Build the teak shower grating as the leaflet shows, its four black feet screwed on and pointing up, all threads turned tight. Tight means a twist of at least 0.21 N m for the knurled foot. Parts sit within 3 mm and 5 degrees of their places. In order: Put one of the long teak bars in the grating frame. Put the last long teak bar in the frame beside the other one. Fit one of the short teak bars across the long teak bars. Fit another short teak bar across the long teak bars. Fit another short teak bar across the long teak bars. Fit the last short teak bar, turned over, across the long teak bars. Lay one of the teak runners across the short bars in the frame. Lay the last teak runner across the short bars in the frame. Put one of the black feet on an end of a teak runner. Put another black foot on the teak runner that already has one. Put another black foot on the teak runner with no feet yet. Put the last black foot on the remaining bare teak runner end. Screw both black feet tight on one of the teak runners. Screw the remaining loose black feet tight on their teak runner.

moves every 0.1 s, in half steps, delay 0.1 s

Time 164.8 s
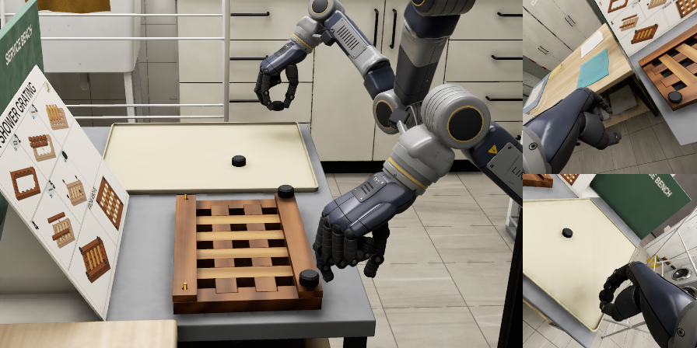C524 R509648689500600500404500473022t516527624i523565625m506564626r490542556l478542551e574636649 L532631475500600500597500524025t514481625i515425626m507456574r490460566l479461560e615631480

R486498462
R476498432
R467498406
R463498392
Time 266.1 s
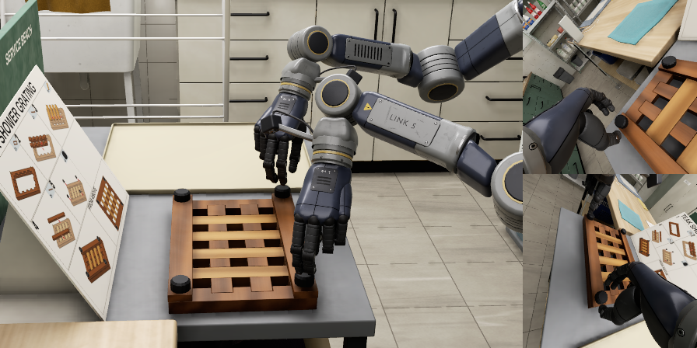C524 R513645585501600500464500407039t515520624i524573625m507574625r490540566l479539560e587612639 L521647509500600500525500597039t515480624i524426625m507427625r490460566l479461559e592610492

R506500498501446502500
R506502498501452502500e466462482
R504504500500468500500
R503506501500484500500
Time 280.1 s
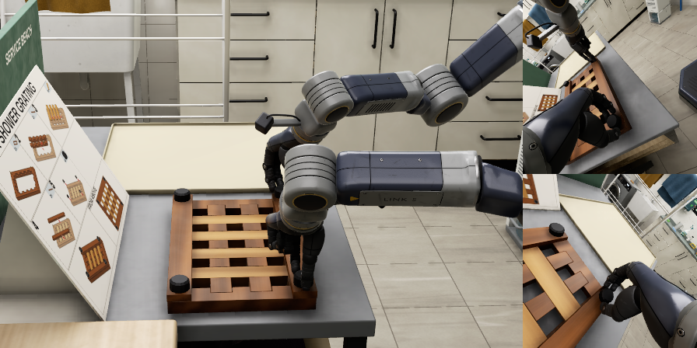C524 R512653584500600500448500585031t514524625i524570625m506571625r490541557l478542551e585617614 L519653509500600500516500401030t515476624i524430626m506431625r490458557l478458552e597603471

R503500501500420500500t501498500r500500505l500499503 L503500501498418501500r500501506l501503504
R503498501500408500500l501498506 L503498503500406500500r500501504l501501505e563554480
R503498501500408500500 L503496503501404502500e555556503
R503500501500408500500r500500502l501499504 L503498503500404500500r500500502l500500503
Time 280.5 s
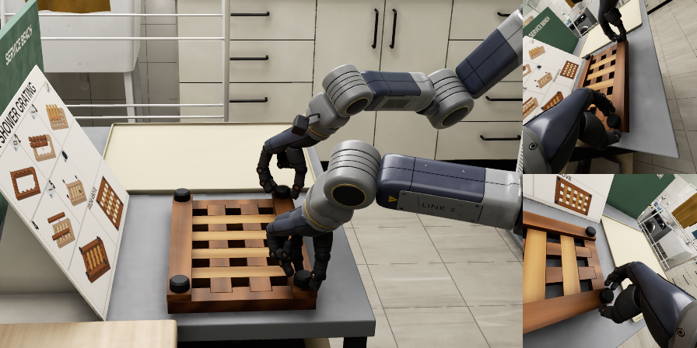C524 R512653584500600500408500540036t515521625i524572625m506572625r490541562l478539556e593623628 L520653508501600500570499429036t515479624i524428626m506428625r490460562l479461556e610614466

R503500501498408501500r500500502e526502556 L502498504500406500500
R501500502498408501500r500500502 L501498502500406500500r500500502l500500502
R501498502500406500500r500500502l500500501 L500498500500402500500r500500502
R501498502500402500500r500500502 L500500500500396500500
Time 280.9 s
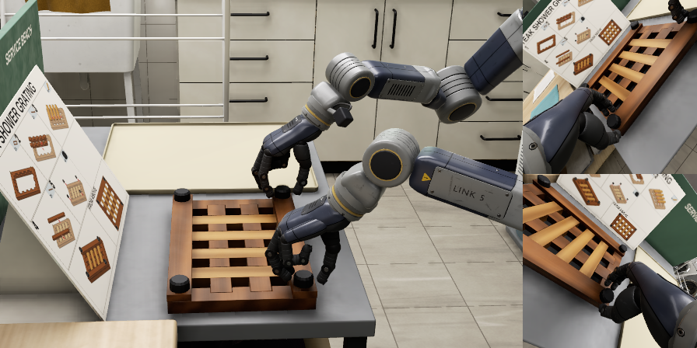C524 R512653584500600500404500472036t515521625i524572625m506572625r490541564l479539559e597622639 L520653509500600501600500492036t515479624i524428626m506428625r490460564l478461559e613621472

R501500502499402498500 L501500502498396501500
R501500502497404499500 L502500499497398499500
R501498502497402499500 L502500499499398498500e435476562
R503496501500400500500t500502500i499498500m500498500 L502500499499398498500t500497500i500502500m500502500
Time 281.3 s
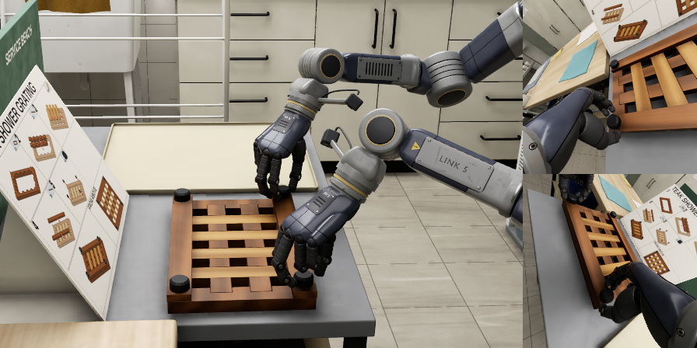C524 R512654584500600500447500415036t515521625i524572625m506572625r490541566l479539560e589613641 L520653509500600501577500564036t515479624i524428626m506428625r490460566l478461559e603620485

R502496499500414500500t500505499 L502498499499410498500t500496500i500503500l501500500
R503496497498432501500t500502500 L504498500499430498500t500498500i500502500
R504496498498460501500t500503500i500499500m500499500 L507498501499460498500
R504496498500484500500t500499500 L504498500500486500500
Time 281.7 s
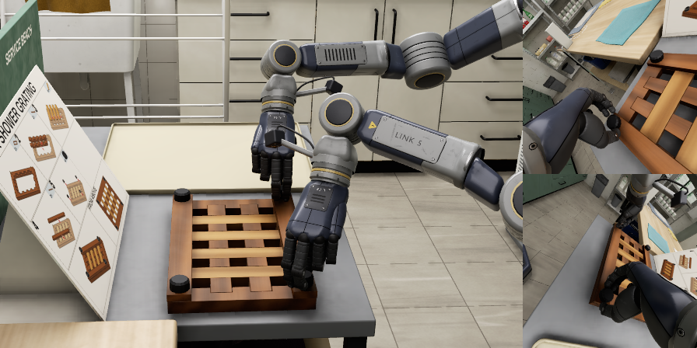C524 R511653584500600500503500400031t515524624i523570625m506570625r490541566l479539560e579604634 L519653509500600500528500596031t515476624i524430626m506430625r490460566l479461559e594614496

hold
hold
R503500501501502502500t500502500i500498500m501498500 Lt500498500i500503500m500502500
Rt500504500i500495500m501495500 L503500501500502500500t500496500i500505500m500505500
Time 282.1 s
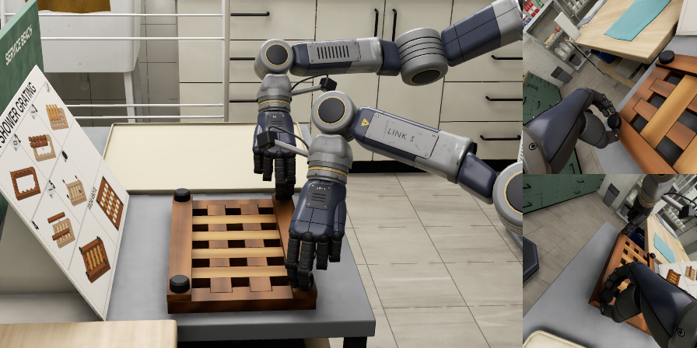C524 R512653584500600500506500400031t515524624i523570625m506570625r490541566l479539560e579604634 L520653509500600501525500597031t515476624i524431626m506430625r490460566l479461559e594614496

R503500501500502500500t500504500m500495500 Lt500495500
R504500498500506500500t500501500i500499500m500499500 L504498498500506500500t500499500i500501500m501500500
R504500498500526500500t500505499i500498499m500499499r500500499l500500499 L502498499500526500500t500496499i499503499m500501499r500500499l500500499
R503500501500548500500t501510498i499496499m500497499r500500497l501500497e530528531 L502500499500548500500t500493498i499504499m500502499r500500497l500500497e523514462
